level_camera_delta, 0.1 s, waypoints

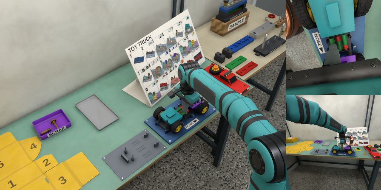R 189 1030 969, 0 100 0, -65 0 76, 0. Camera 1098, -1 70 72, 100 1 0

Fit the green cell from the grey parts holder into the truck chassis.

R500511500501500499500
